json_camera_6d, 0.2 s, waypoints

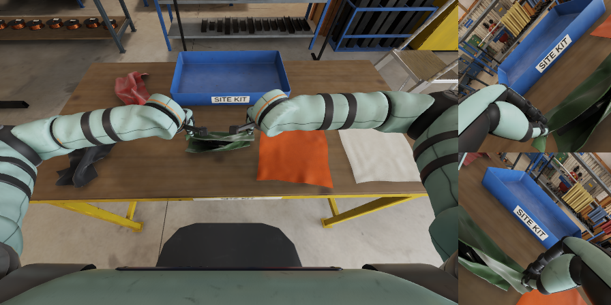R 64 -68 544, -6 51 86, -3 -86 51, 0, tips 14 36 104, 18 42 106, 6 39 104. L -119 -65 552, 3 51 86, 2 86 -51, 0, tips 13 -33 105, 18 -44 106, 4 -37 104. Base. Head 0 55. Camera 556, 0 -52 -86
{"right": {"position": [0.064, -0.068, 0.544], "rotation": [-0.998, -0.006, -0.065, -0.029, -0.857, 0.514], "gripper": 0.000, "thumb": [0.014, 0.036, 0.104], "index": [0.018, 0.042, 0.106], "middle": [0.006, 0.039, 0.104]}, "left": {"position": [-0.119, -0.065, 0.552], "rotation": [0.999, -0.038, -0.018, 0.024, 0.862, -0.507], "gripper": 0.000, "thumb": [0.013, -0.033, 0.105], "index": [0.018, -0.044, 0.106], "middle": [0.004, -0.037, 0.104]}, "base": [0.000, 0.000, 0.000], "head": [0.000, 0.959]}

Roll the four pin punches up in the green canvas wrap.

{"right": {"position": [0.063, -0.095, 0.547], "rotation": [-0.998, -0.010, -0.064, -0.024, -0.857, 0.515], "gripper": 0.000, "thumb": [0.017, 0.065, 0.087], "index": [0.016, 0.021, 0.094], "middle": [0.005, 0.032, 0.099]}, "left": {"position": [-0.119, -0.089, 0.553], "rotation": [0.999, -0.038, -0.018, 0.024, 0.864, -0.503], "gripper": 0.000, "thumb": [0.017, -0.067, 0.087], "index": [0.015, -0.022, 0.095], "middle": [0.005, -0.029, 0.099]}, "base": [0.000, 0.000, 0.000], "head": [0.000, 0.959]}
